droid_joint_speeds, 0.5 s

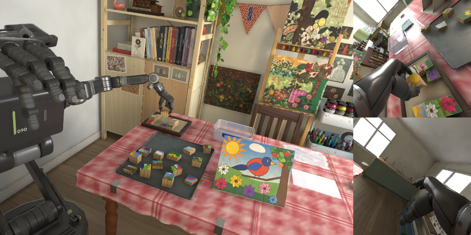R joints 139 26 -91 40 -90 49 -173, 749 -243 551, 63 8 -77, 76 15 63, 96, tips 15 -12 123, 21 106 124, 4 106 125, -13 107 122, -28 104 102. L joints 117 122 -90 83 94 -67 -22, 238 738 98, 1 0 -100, -95 -32 -1, 24, tips 15 -20 124, 15 -72 125, 6 -45 63, -10 -43 56, -22 -42 51. Torso joints 158. Base. Camera 1067 -407 702, -50 77 -41, 80 58 12

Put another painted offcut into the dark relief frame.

[0.00, 0.00, 0.00, 0.00, 0.00, 0.00, 0.00, 0.00, 0.000, 0.000, 0.000, 0.000, 0.000, 0.000, 0.000, 0.000, 0.000, 0.000, 0.000, 0.000, 0.000, 0.000, 0.000, 0.10, 0.03, -0.05, -0.59, 0.17, -0.11, -0.68, 0.92, 0.000, 0.000, 0.000, 0.000, 0.000, 0.000, 0.000, 0.000, 0.000, 0.000, 0.000, 0.000, 0.000, 0.000, 0.000, 0.000, 0.000, 0.000, 0.000]
